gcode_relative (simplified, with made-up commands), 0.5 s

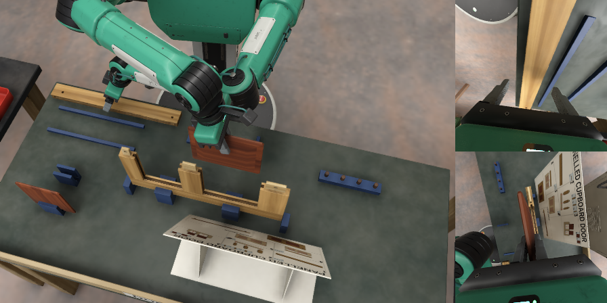R 641 129 385, 3 25 -97, 99 -16 0, 15. L 318 -285 58, -7 -42 -91, 99 -16 0, 92. Base. Camera 1111 188 1244, -47 -6 -88, -11 99 -1

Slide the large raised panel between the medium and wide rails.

T1 G91 G1 X9.5 Y12.4 Z-5.5 A0.0 B0.0 C0.0 S0.0
T2 G91 G1 X0.0 Y0.4 Z0.1
